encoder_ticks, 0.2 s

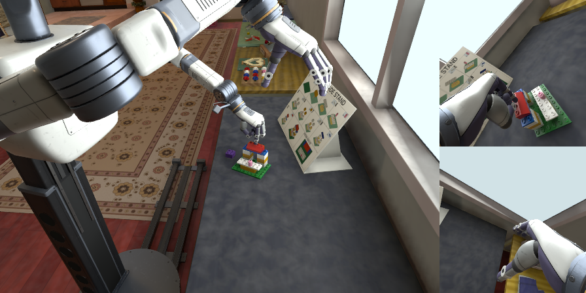R joints 109 3 -84 71 -109 88 -113, 621 77 490, 0 0 -100, 100 0 0, 96, tips 15 -12 123, 21 106 124, 4 106 125, -13 107 122, -28 104 102. L joints -14 76 -15 108 52 -23 19, 472 411 107, 15 -4 -99, -96 25 -16, 0, tips 21 -44 80, 17 -51 125, 6 -44 74, -10 -40 66, -22 -39 60. Torso joints 759. Base. Camera 663 -511 734, -28 77 -57, 95 31 -6
3285,2086,1092,2853,811,3054,759,96,15,-12,123,21,106,124,4,106,125,-13,107,122,-28,104,102,1888,2915,1883,3275,2637,1789,2266,0,21,-44,80,17,-51,125,6,-44,74,-10,-40,66,-22,-39,60,759,0,0,2048

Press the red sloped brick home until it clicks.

3284,2088,1091,2857,810,3053,761,96,15,-12,123,21,106,124,4,106,125,-13,107,122,-28,104,102,1790,2998,1982,3319,2655,1800,2329,0,22,-44,80,17,-50,125,6,-44,74,-10,-40,67,-22,-39,60,761,0,0,2048
